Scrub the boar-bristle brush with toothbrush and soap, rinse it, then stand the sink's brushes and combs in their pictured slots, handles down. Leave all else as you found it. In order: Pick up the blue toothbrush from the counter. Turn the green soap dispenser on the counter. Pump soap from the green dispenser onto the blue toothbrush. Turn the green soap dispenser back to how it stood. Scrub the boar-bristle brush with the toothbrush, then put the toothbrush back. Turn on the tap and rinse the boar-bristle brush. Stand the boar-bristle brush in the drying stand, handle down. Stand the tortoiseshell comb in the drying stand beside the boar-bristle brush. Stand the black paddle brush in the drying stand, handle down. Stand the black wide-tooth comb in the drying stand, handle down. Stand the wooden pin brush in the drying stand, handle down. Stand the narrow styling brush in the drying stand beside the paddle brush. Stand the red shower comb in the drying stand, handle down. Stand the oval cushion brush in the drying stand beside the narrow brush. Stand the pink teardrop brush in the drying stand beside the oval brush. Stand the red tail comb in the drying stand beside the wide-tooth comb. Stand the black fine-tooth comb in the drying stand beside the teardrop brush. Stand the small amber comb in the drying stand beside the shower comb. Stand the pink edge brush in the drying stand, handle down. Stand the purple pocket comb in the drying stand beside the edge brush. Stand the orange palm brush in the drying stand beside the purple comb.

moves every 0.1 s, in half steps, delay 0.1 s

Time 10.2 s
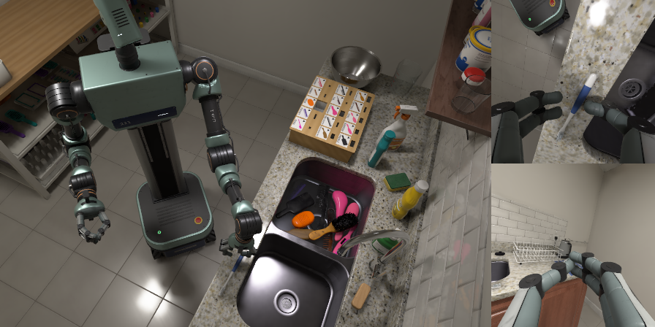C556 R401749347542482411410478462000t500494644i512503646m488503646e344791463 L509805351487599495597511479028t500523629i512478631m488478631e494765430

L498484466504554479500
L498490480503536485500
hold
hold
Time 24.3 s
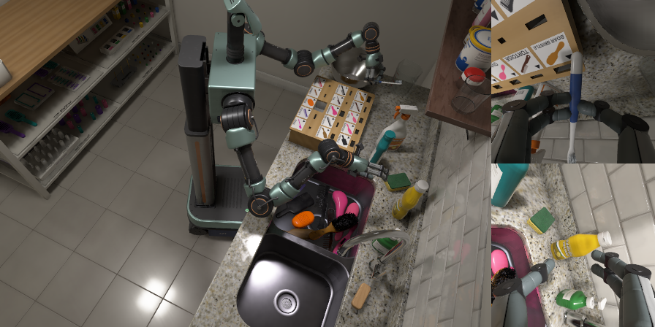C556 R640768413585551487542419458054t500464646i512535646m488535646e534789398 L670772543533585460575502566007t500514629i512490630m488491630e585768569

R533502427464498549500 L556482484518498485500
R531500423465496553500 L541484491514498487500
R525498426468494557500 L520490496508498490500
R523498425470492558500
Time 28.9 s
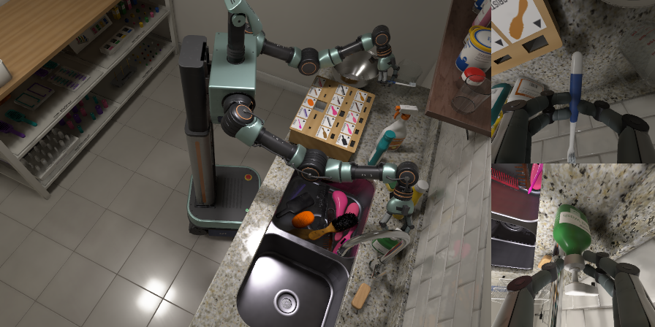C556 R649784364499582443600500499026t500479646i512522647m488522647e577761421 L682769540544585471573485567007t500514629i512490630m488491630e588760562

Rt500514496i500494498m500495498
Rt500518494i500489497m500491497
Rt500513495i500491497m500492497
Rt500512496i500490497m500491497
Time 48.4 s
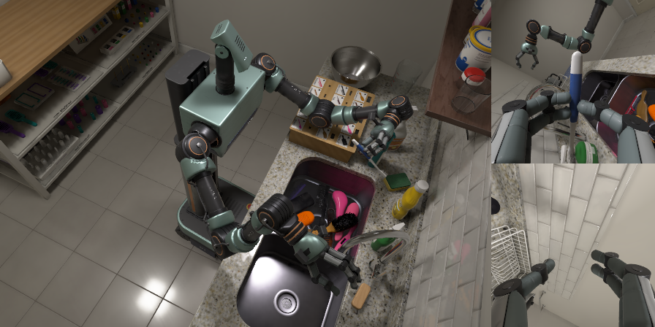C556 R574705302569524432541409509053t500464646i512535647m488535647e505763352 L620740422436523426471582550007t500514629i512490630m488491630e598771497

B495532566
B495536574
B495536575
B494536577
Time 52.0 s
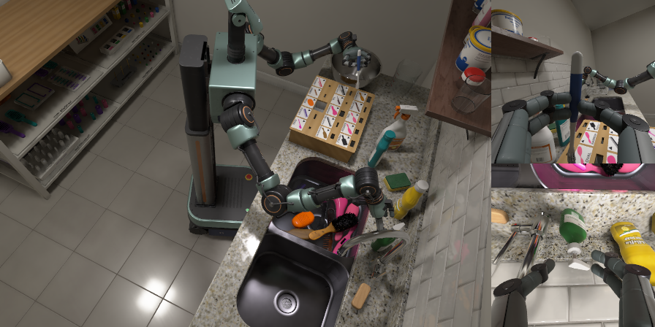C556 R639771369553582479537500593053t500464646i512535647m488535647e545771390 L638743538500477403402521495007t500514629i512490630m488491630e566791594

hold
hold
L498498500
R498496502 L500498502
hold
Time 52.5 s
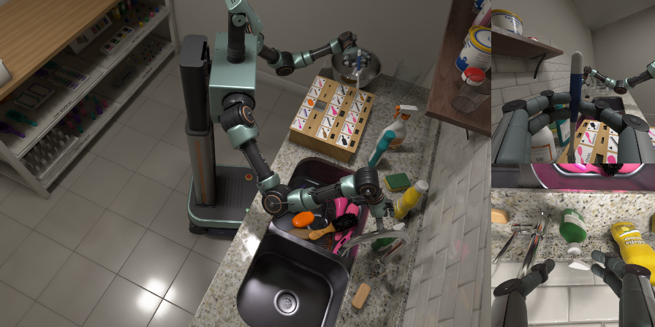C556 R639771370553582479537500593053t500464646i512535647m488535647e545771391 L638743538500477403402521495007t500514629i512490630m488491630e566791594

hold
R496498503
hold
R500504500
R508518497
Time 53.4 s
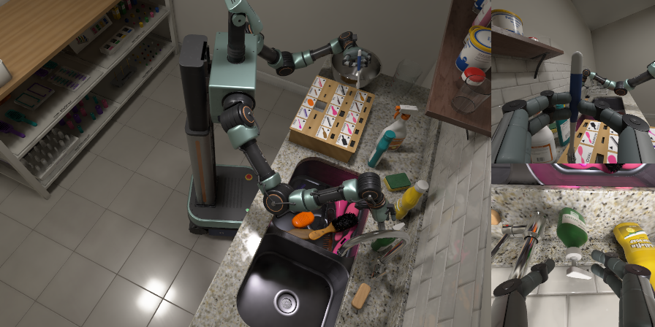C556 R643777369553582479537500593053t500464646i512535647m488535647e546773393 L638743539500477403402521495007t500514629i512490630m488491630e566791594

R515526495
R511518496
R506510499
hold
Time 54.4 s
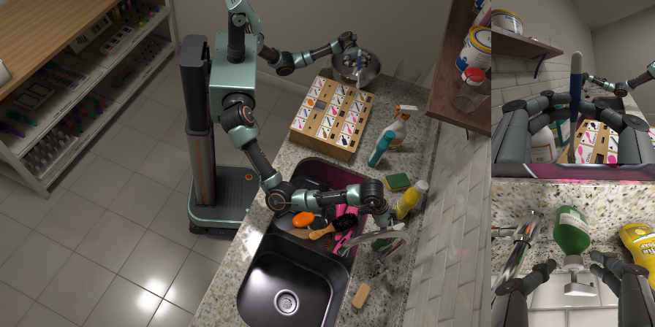C556 R647784367553582479537500593049t500466646i512533647m488533647e549775396 L638743539500477403402521495007t500514629i512490630m488491630e566791594

Rt500505500i500495500m500495500
Rt500505500i500495500m500495500
Rt500505500i500495500m500495500
Rt500505500i500495500m500495500
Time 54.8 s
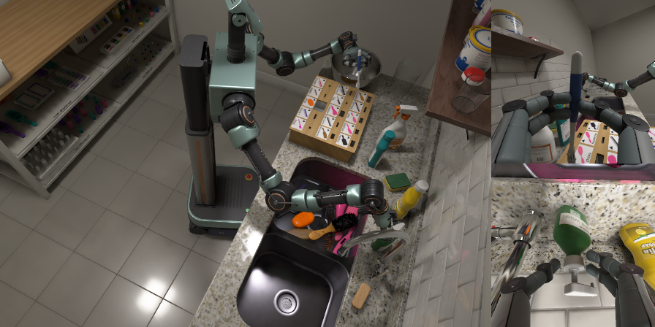C556 R647784367553582479537500593036t500473646i512526647m488526647e549775396 L638743539500477403402521495007t500514629i512490630m488491630e566791594

Rt500505500i500495500m500495500
Rt500505500i500495500m500495500
Rt500503500i500495500m500495500
Rt500500499i500495500m500500499
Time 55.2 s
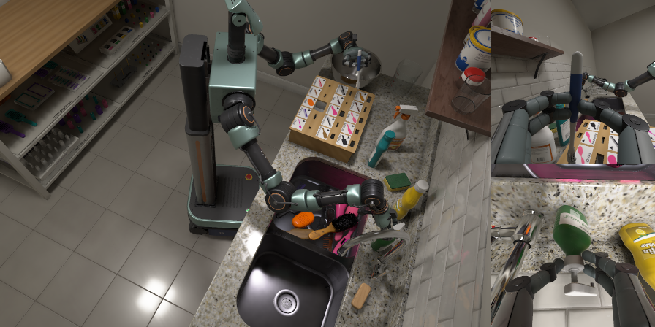C556 R647784367553582479537500593026t500478646i512521647m488522647e549775396 L638743539500477403402521495007t500514629i512490630m488491630e566791594

Rt500505498i500497499m500496499
Rt500513496i500493497m500491497
Rt500517494i500490496m500487496
Rt500513496i500492497m500490497
Ri500492497
hold
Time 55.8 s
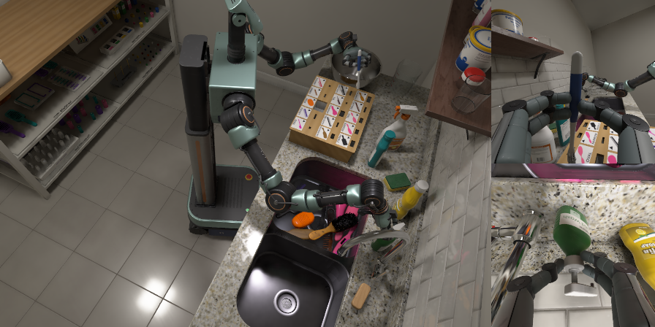C556 R647784367553582479537500593022t500480645i512519646m488520647e549775396 L638743539500477403402521495007t500514629i512490630m488491630e566791594

hold
R496492501500502500500
R496488501500508500500
R500488502500524500500
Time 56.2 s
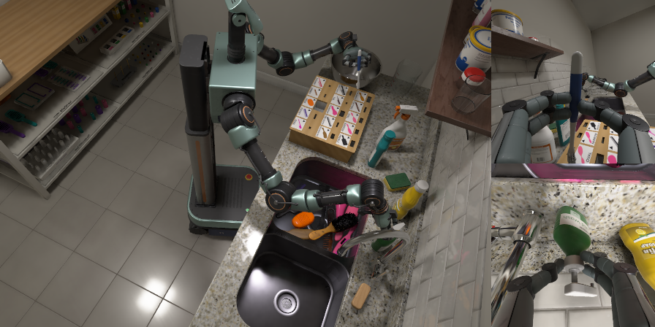C556 R647784367553582479537500593022t500480645i512518646m488521647e549775396 L639743539500477403402521495007t500514629i512490630m488491630e566791594

R501490504500538500500t500514495i500491497m500488496
R501494504498546500500t500516494i500490497m500486496
R500494502498548498500t500517493i500489496m500485495
R502496502500548498500
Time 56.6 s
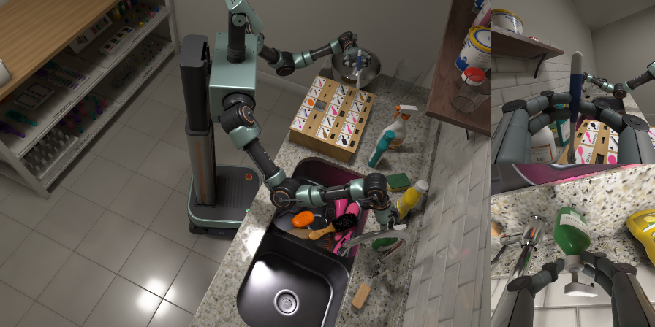C556 R648783366546582467557500582022t500480645i512518646m488521647e554776401 L639743539500477403402521495007t500514629i512490630m488491630e566791594

R502496500500546500500
R500494502500546500500
R502494502498548500500
R502494502498548500500
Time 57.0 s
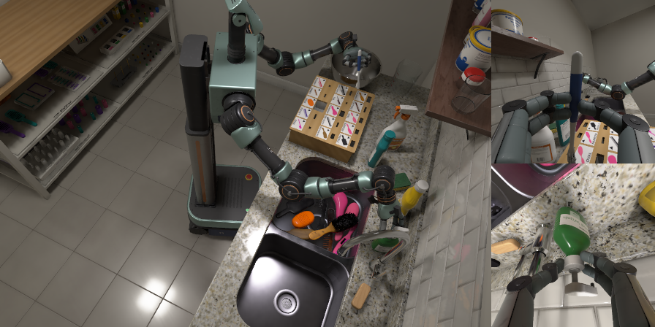C556 R648783366533582454581500558021t500480645i512518646m488521647e562776409 L639743539500477403402521495007t500514629i512490630m488491630e566791594

R502494500500548500500
R502494500500548500500
R502496500500548500500
R502496500498544500500
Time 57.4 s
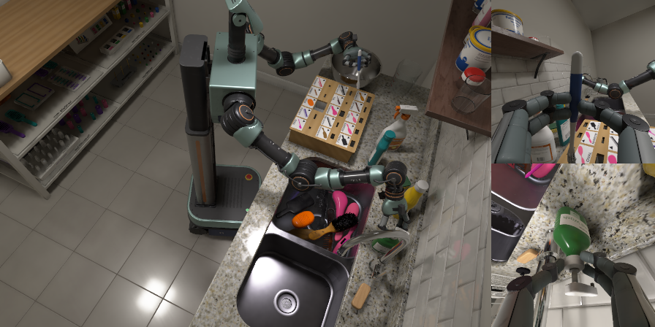C556 R649783365515582446596501527021t500480645i512518646m488521647e571770417 L639743539500477403402521495007t500514629i512490630m488491630e566791594

R502498500498538498500
R500500500500526498500
R498504500500512500500
R496502501
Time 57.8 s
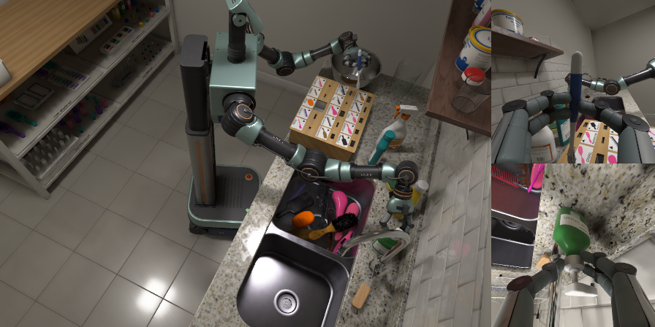C556 R650784365500582443600500501021t500480645i512518646m488521647e577761421 L639743539500477403402521495007t500514629i512490630m488491630e566791594

hold
hold
hold
R496500501t500513495i500492497m500488496
Rt500504499i500497499m500496499
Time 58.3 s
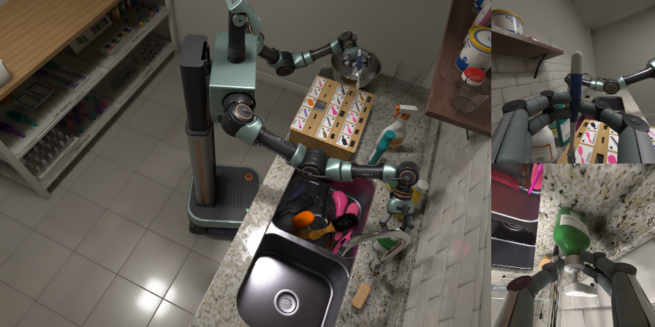C556 R650784365499582443600501499021t500480645i512518646m488521647e578760422 L639743539500477403402521495007t500514629i512490630m488491630e566791594

Rt500499500i500501500m500501500
Rt500498500i500502500m500502500
Rt500497500i500503500m500503500
Rt500496500i500504500m500504500
Rt500488500i500512501m500511500
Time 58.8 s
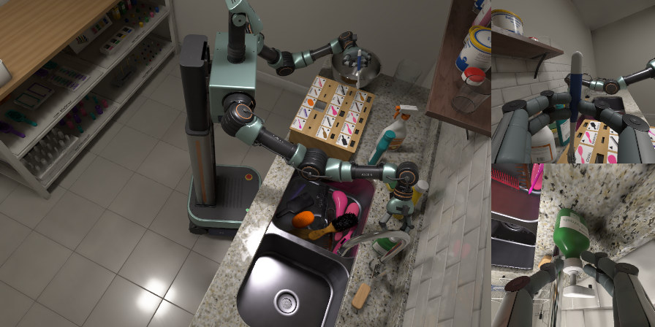C556 R649785365499582443600501500028t500477646i512520646m488524647e577760422 L639743539500477403402521495007t500514629i512490630m488491630e566791594

Rt500487500i500513501m500511500
Ri500511500
Rt500496500
hold
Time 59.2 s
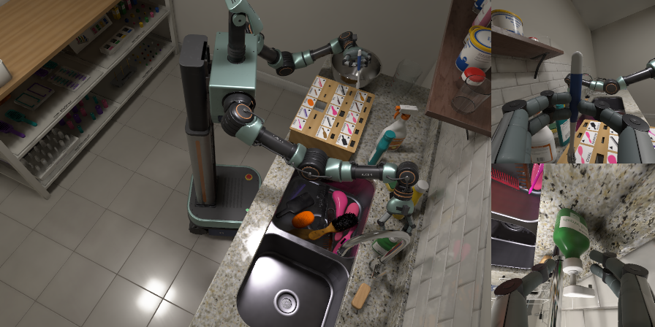C556 R649784365499582443600501500052t500464646i512533647m488534647e577760422 L638743539500477403402521495007t500514629i512490630m488491630e566791594

Ri500501500
R496494503
R497486509
R497474517
R497450529
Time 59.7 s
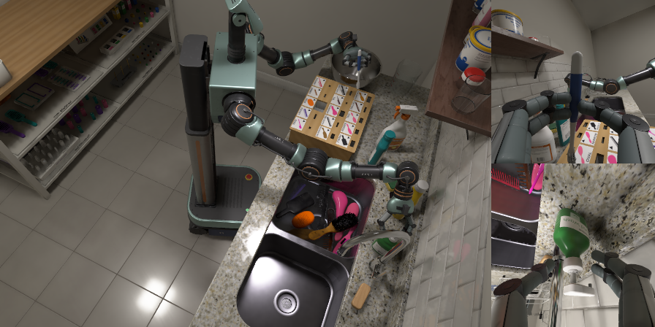C556 R650784365499582443600501499053t500464646i512535646m488535647e578760422 L639743539500477403402521495007t500514629i512490630m488491630e566791594

R497432537501500496500t500503500i500497500m500497499
R494430525509496482500t500505499m500496499
R487446506519492468500t500502500m500498500
R472464479523490461500t500506499i500496500m500495500
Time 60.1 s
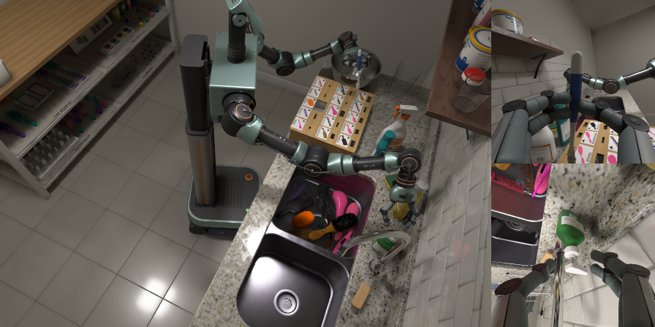C556 R650772371504583445600496501049t500466646i512533646m488533646e579759423 L639743539500477403402521495007t500514629i512490630m488491630e566791594

R458478461527490460500t500499500i500499500m500500501
R443492455529492468500t500499500m500501500
R432500460530494476500i500501500
R421506470529498482500
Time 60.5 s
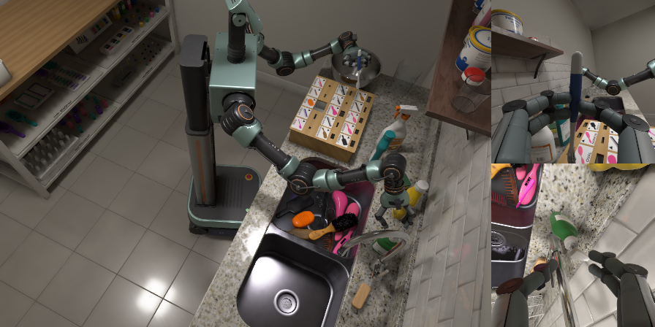C556 R643767366530587461595469504046t500468645i512531647m488531647e566766406 L638743539500477403402521495007t500514629i512490630m488491630e566791594

R417508481528502489500
R425506489523504494500
R442504496518504497500
R465502500510504498500
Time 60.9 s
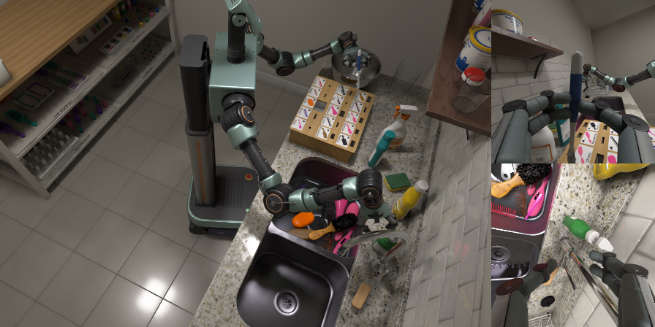C556 R628769362538589477592460497047t500467645i512532647m488532647e544766387 L638743539500477403402521495007t500514629i512490630m488491630e566791594

hold
hold
hold
B500500501
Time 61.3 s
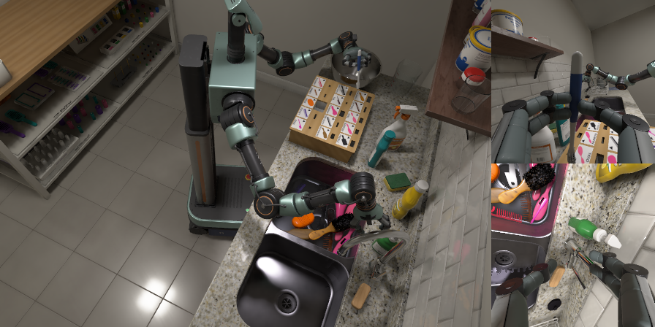C556 R624770362539590480591460494047t500467645i512532647m488532647e538764383 L639743539500477403402521495007t500514629i512490630m488491630e567791594

B498501509
B494503524
B489506542
B485508556
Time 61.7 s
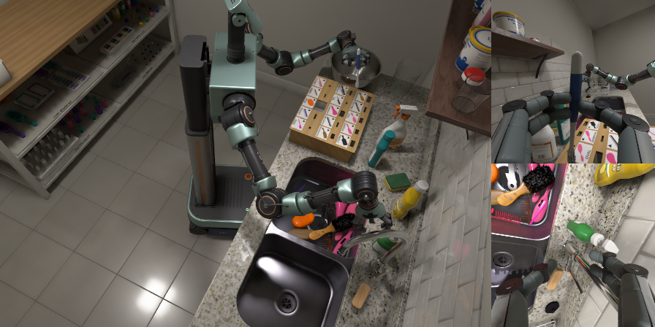C556 R627770365539590481592460496047t500467645i512532647m488532647e540764385 L637743542503477403402521493007t500514629i512490630m488491630e563791596

B482510566
B481510571
B481510571
B483509565
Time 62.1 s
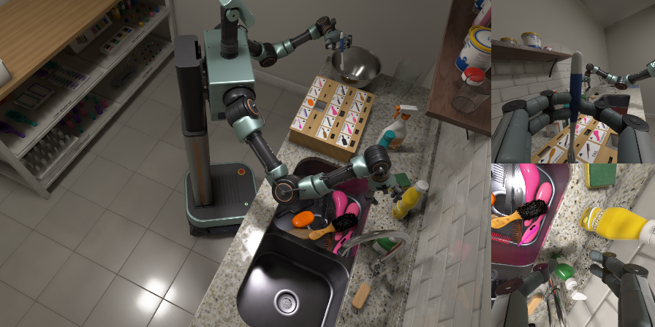C556 R644769396542590488591460513047t500467645i512532647m488532647e555764399 L622743572520477405405521475007t500514629i512490630m488491630e541791611

B486507555
B490505541
B494503523
hold
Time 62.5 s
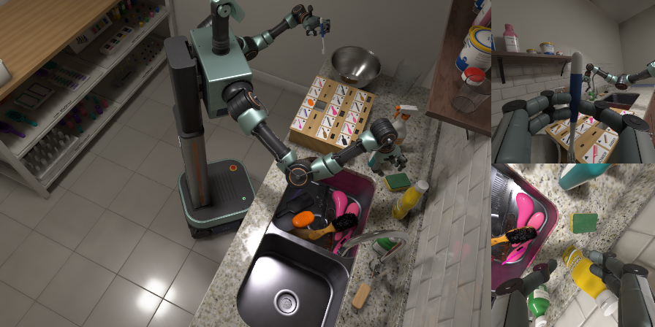C556 R655769425543590495587460527047t500467645i512532647m488532647e567764414 L605743596535477409411521460007t500514629i512490630m488491630e518791621

hold
hold
hold
hold
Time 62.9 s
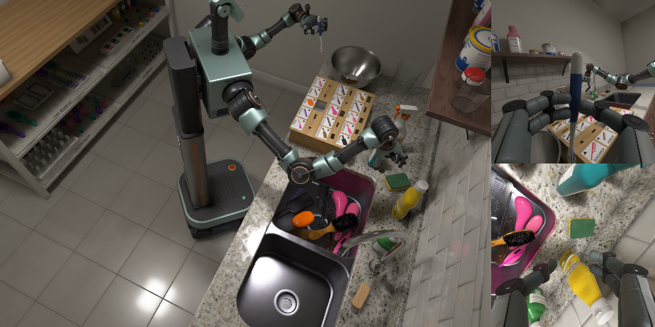C556 R656770427543590496587460528047t500467645i512532647m488532647e568764415 L604743597536477410411521459007t500514629i512490630m488491630e517791621

hold
hold
hold
hold
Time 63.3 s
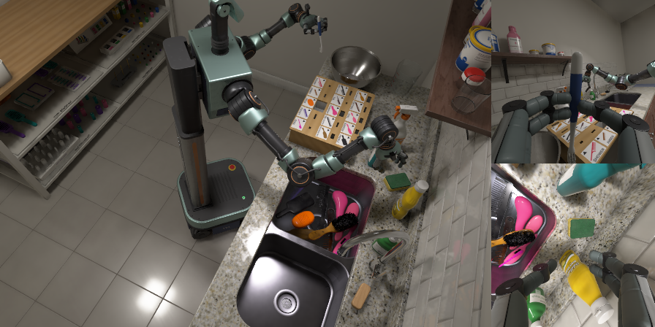C556 R655770427543590496587460528047t500467645i512532647m488532647e567764415 L604743597536477410411521459007t500514629i512490630m488491630e517791622

R486520492503512506500
R474544482504526513500
R460570471506538519500
R453588464509548525500
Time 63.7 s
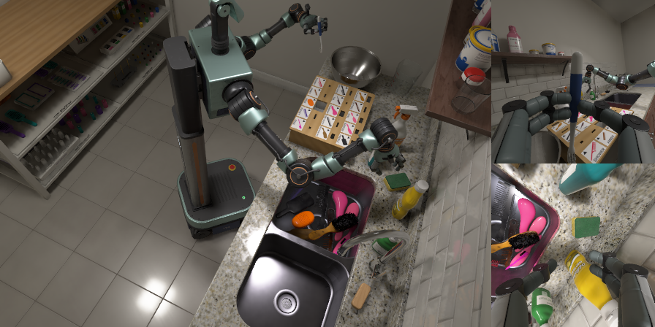C556 R653774425539592494591463520047t500467645i512532647m488532647e566765414 L604743597536477410411521459007t500514629i512490630m488491630e517791622

R446600461509556527500
R446598463509556525500
R442600462506556523500
R442596462506556523500
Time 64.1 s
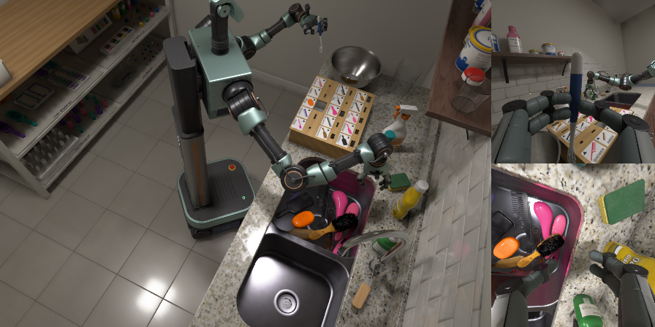C556 R643794418518598489596480483047t500467645i512532647m488532647e560767410 L604743597536477410411521459007t500514629i512490630m488491630e517791622

R440598462504558524500
R441598464504560522500
R439600464502560520500
R440598462500558520500
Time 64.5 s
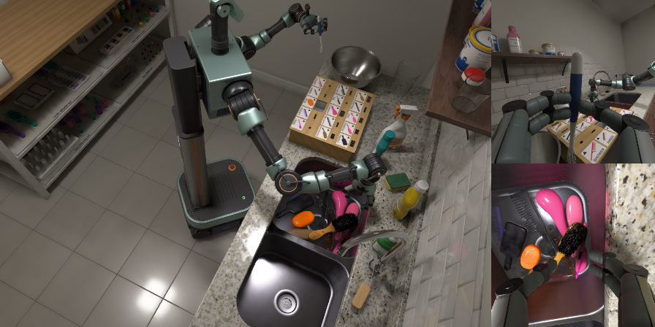C556 R631815410498599489583496445047t500467645i512532647m488532647e554770407 L604743597536477410411521459007t500514629i512490630m488491630e517791622

R442598462499558518500
R446598463497558517500
R455582467496550513500
R463564474497538509500
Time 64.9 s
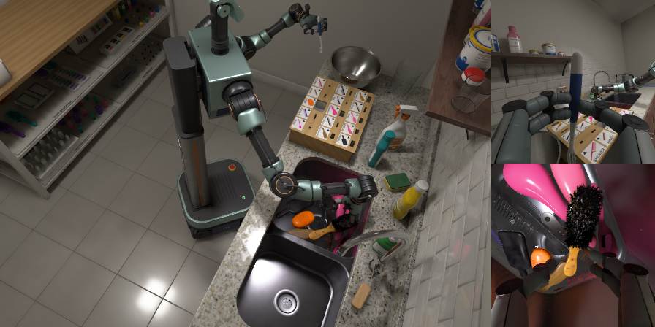C556 R619836402481598494554505416047t500467645i512532647m488532647e550775408 L604743597536477410411521459007t500514629i512490630m488491630e517791622

R479532486496520503500
R491510496498506500500
hold
hold
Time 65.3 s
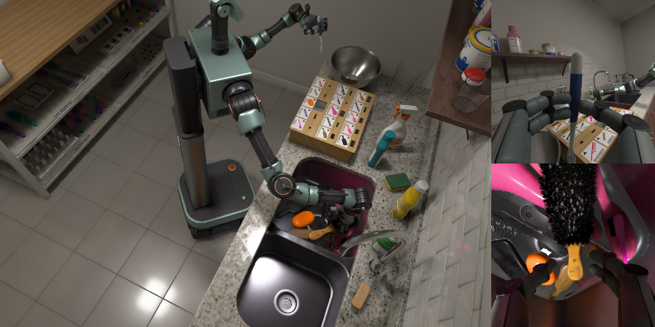C556 R614845399476597496537506407047t500467645i512532647m488532647e550778410 L604743597536477410411521459007t500514629i512490630m488491630e517791621

R498496502500500500500
hold
R496506501
R494522501498498500500
R492538503
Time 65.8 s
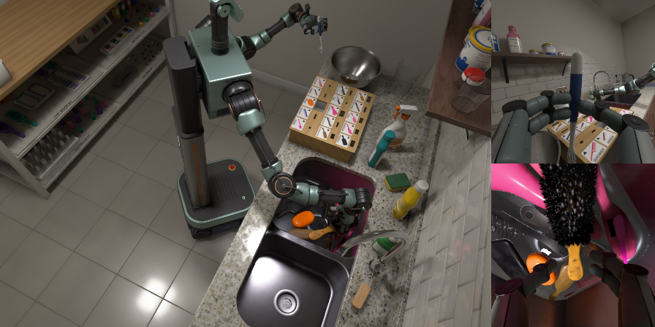C556 R614845399476597496537506407047t500467645i512532647m488532647e550778410 L604743597536477410411521459007t500514629i512490630m488491630e517791621

R492548503496498501500
R492544501t500505500i500495500m500495500
R494532501
R496516501i500495500m500495500
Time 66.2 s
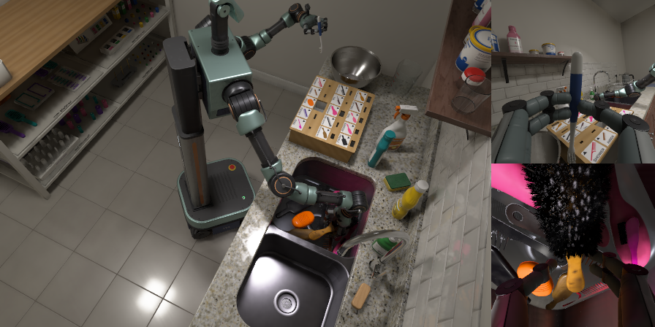C556 R613854399475597494538504408046t500468645i512531647m488532647e550783414 L604743597536477410411521459007t500514629i512490630m488491630e517791621

Rt500505500i500495500m500495500
R498498500500500498500i500495500m500495500
Rt500504500i500495500m500495500
Rt500504500i500495500m500495500
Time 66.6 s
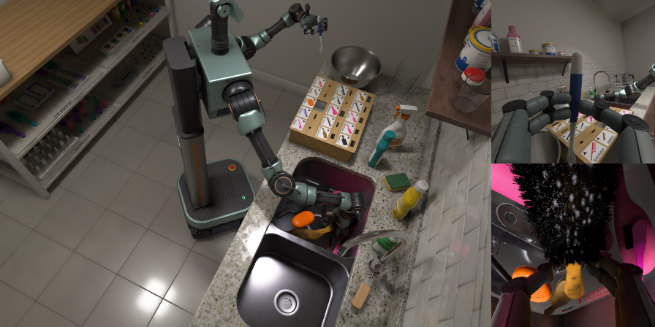C556 R613857399475597494539504408033t500474645i512525647m488525647e550783415 L604743597536477410411521459007t500514629i512490630m488491630e517791621

Rt500504500i500495500m500495500
Rt500499500i500500499m500495500
Rt500499500m500495500
Rm500495500
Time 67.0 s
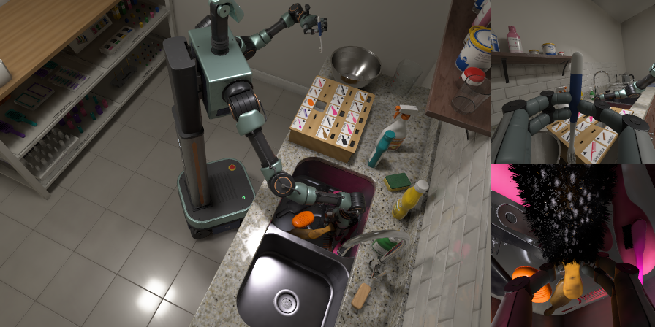C556 R613857399476597494538504408027t500477646i512522647m488520647e550783415 L604743597536477410411521459007t500514629i512490630m488491630e517791621

Rm500495500
Ri500501501m500494500
Rt500512497i500493499m500492497
Rt500524491i500484495m500484493
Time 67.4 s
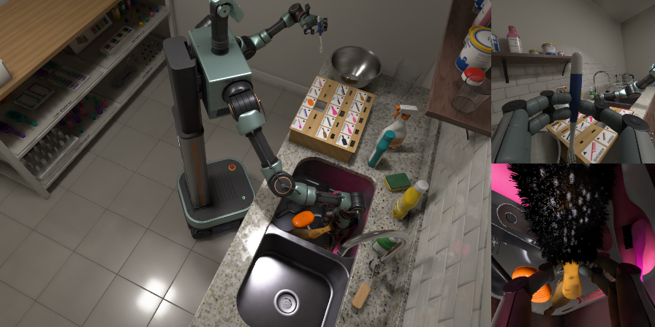C556 R613857399476597494539504408026t500475646i512523646m488515647e550783415 L604743597536477410411521459007t500514629i512490630m488491630e517791621

Rt500532484i500477491m500477488
Rt500529485
Rt500530485i500477491m500474488
hold
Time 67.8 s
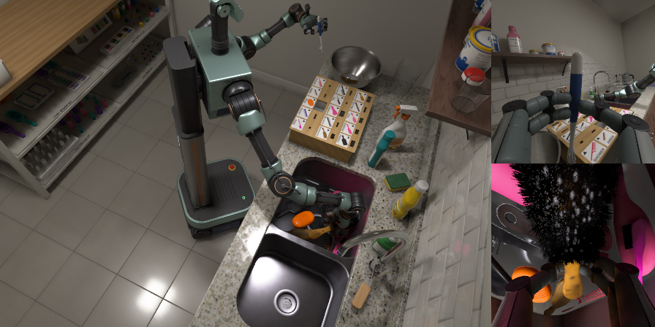C556 R613857399476597494539504408021t500480644i512521646m488515647e550783415 L604743597536477410411521459007t500514629i512490630m488491630e517791621

hold
R498484502 L501498494504500499500
R498468502 L506498487508498501500
R498448500 L507498482510496500500
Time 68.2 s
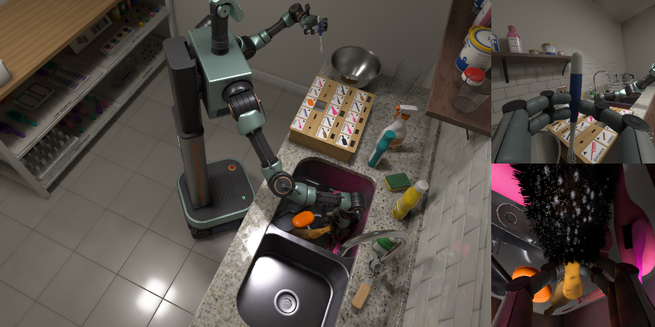C556 R613856399475597494538504408021t500480644i512521646m488515647e550783414 L604743596536478409411521460007t500514629i512490630m488491630e517791621

R498432500502498500500 L507498482511496502500
R511410514509480496500 L504498489508498501500
R525396534519456492500 L499498496
R535386546524440487500
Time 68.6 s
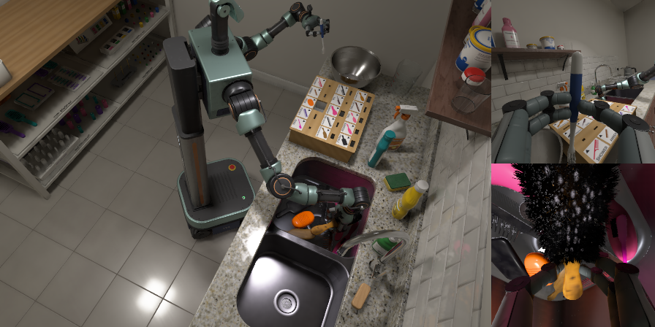C556 R614844400477597495543506410021t500480644i512521646m488515647e549777409 L606743593538484409412523459007t500514629i512490630m488491630e519790620

R534386551526438485500
R532386553525438483500
R528390556525438481500
R526394564522440478500
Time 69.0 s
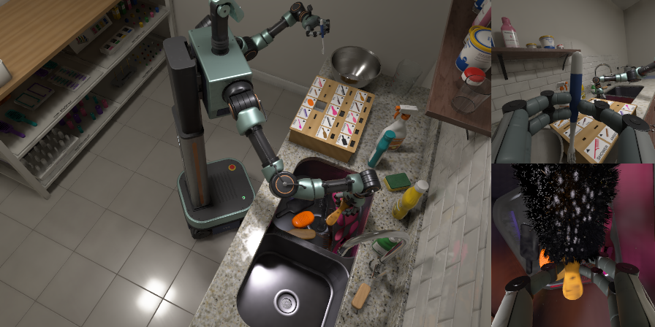C556 R622821410487599504578512438021t500480644i512521646m488515647e550766403 L606743593538484409412524459007t500514629i512490630m488491630e519790620

R523398573520440474500
R517406584515440471500
R513416593511442470500
R511424604508442464500t500529486m500473487
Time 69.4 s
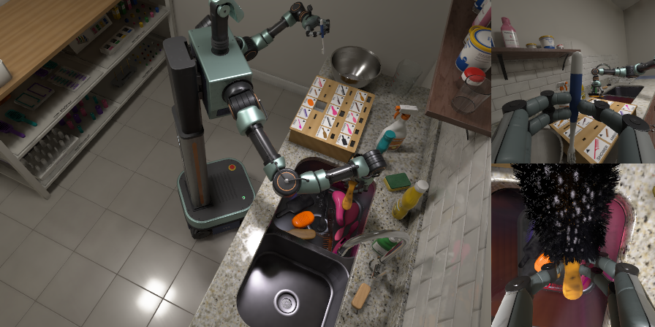C556 R628801425501599514597502478021t500480644i512521646m488515647e551758400 L606743593538484409412524459007t500514629i512490630m488491630e519790620

R508434610505444460500
R503442615503446459500
R497450616503450459500
R494456621502452455500
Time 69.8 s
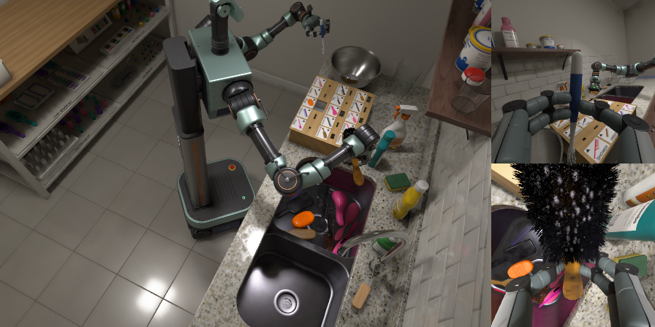C556 R631787447520596520596476518021t500480644i512521646m488515647e552757401 L606743593538484409412524459007t500514629i512490630m488491630e519790620

R488462622504454455500
R483468627506456454500
R479476630510458453500
R473482631512462455500
